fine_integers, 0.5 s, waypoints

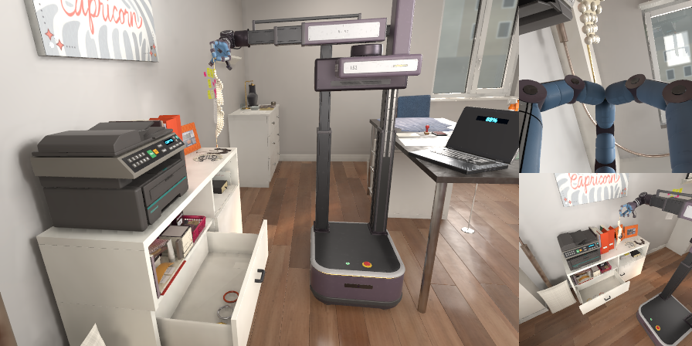R 304 -654 986, 92 -1 -39, 27 72 64, 3, tips 0 -9 133, 8 4 133, -9 5 133. Camera 1621 -246 920, -93 -17 -31, -16 99 -4
30355,-65413,98551,7580,18523,4950,266,0,-929,13272,785,416,13279,-863,469,13324

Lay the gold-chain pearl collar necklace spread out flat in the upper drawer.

33364,-58471,105707,5397,15994,4832,0,0,-418,12929,58,36,12761,34,-34,12628
